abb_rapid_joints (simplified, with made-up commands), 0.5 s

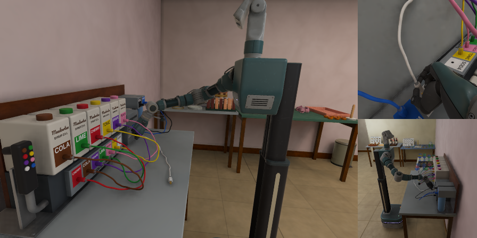R joints 53 45 -65 73 64 -49 -87, 670 -277 878, 62 -41 -67, -1 85 -53, 4, tips 18 33 107, 18 59 108, 7 45 62, -11 43 55, -22 43 50. Torso joints 782. Base. Camera 266 897 1290, 10 -97 -23, -99 -11 3
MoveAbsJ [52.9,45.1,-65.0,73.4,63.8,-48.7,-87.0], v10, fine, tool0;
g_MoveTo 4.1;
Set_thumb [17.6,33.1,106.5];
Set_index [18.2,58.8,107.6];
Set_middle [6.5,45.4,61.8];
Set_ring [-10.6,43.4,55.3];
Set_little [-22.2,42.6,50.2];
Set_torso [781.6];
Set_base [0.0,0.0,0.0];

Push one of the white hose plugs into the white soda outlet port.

MoveAbsJ [54.4,43.2,-65.0,69.9,65.8,-50.6,-89.3], v30, fine, tool0;
g_MoveTo 0.0;
Set_thumb [17.8,40.6,102.9];
Set_index [19.7,49.7,102.7];
Set_middle [6.5,45.5,62.8];
Set_ring [-10.8,43.8,55.2];
Set_little [-21.5,41.9,50.6];
Set_base [0.1,0.0,0.0];
